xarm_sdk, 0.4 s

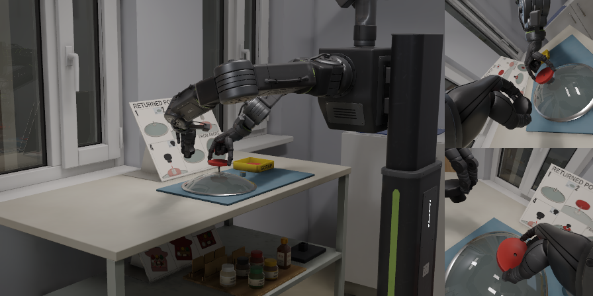R 475 141 96, -1 30 -95, 100 5 1, 43, tips 13 2 105, 13 79 106, 5 38 52, -9 35 47, -18 35 43. L 476 292 156, 24 -24 -94, -46 82 -33, 34, tips 13 -17 104, 18 -63 106, 4 -64 105, -10 -58 103, -23 -59 92. Base. Camera -732 1701 494, 60 -78 -18, -79 -61 0
right.set_servo_cartesian([475.3, 141.3, 95.5, 179.5, -17.7, 92.8])
right.set_gripper_position(458)
right.move_thumb(12.6, 2.3, 105.2)
right.move_index(12.9, 78.8, 106.1)
right.move_middle(5.2, 37.8, 52.5)
right.move_ring(-8.7, 35.3, 47.0)
right.move_little(-18.3, 35.4, 43.0)
left.set_servo_cartesian([476.3, 292.4, 156.2, -160.5, 5.1, -149.0])
left.set_gripper_position(363)
left.move_thumb(13.3, -16.6, 104.5)
left.move_index(17.8, -63.3, 105.6)
left.move_middle(3.6, -64.0, 104.8)
left.move_ring(-10.4, -57.8, 102.6)
left.move_little(-22.8, -59.3, 91.7)
base.move(0.0, 0.0, 0.0)

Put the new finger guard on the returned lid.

right.set_servo_cartesian([475.2, 140.2, 89.1, 179.5, -17.7, 92.7])
right.set_gripper_position(300)
right.move_thumb(13.6, 23.3, 104.1)
right.move_index(13.7, 59.2, 106.5)
right.move_middle(5.2, 37.3, 53.2)
right.move_ring(-8.4, 35.0, 47.0)
right.move_little(-17.8, 35.0, 43.1)
left.set_servo_cartesian([476.3, 292.5, 156.3, -160.5, 5.1, -149.0])
left.set_gripper_position(204)
left.move_thumb(13.3, -30.6, 101.5)
left.move_index(17.3, -54.6, 104.2)
left.move_middle(3.6, -57.2, 103.4)
left.move_little(-22.7, -59.1, 91.7)
base.move(-0.1, 0.2, 0.0)
